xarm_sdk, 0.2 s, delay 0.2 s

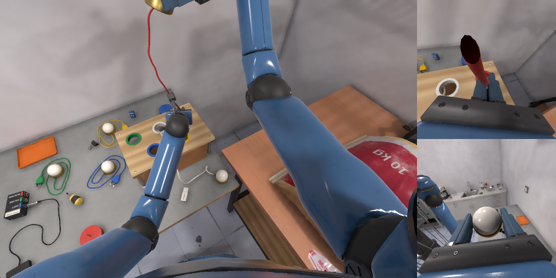R 603 21 1554, -38 91 -17, 92 39 0, 61. L 703 23 1096, 85 -5 -53, -6 -100 1, 8. Base. Head -8 55. Camera 102 -10 1733, 57 -8 -82, -14 -99 0
right.set_servo_cartesian([603.4, 21.1, 1553.8, 179.5, -80.0, 113.3])
right.set_gripper_position(554)
left.set_servo_cartesian([702.7, 23.2, 1095.7, 179.3, -58.0, -2.6])
left.set_gripper_position(72)
base.move(0.0, 0.0, 0.0)
head.move(-7.9, 54.9)

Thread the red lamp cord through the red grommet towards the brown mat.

right.set_servo_cartesian([603.9, 20.4, 1485.5, 179.5, -80.1, 113.4])
right.set_gripper_position(464)
left.set_servo_cartesian([742.2, 20.4, 1037.7, 179.3, -58.0, -2.6])
left.set_gripper_position(0)
base.move(0.1, 0.1, 0.0)
